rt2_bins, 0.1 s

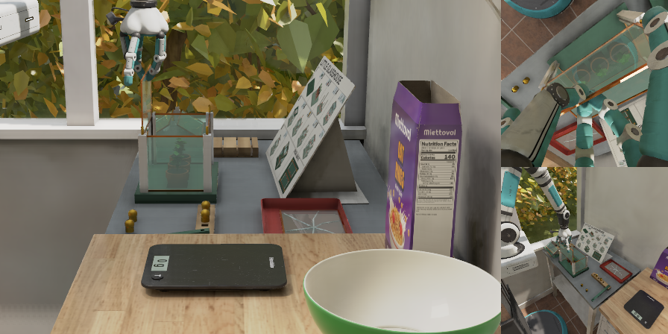R 429 130 266, 0 0 -100, 99 10 0, 0, tips 0 -5 146, 89 -29 145, 6 7 146, -5 7 147, -89 -29 145. Base. Camera 809 -1714 594, -7 96 -28, 100 8 1

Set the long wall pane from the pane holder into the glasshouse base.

0 128 128 118 128 127 128 214 128 128 128 128 128 128 128 128 128 128 128 128 128 128 128 128 128 128
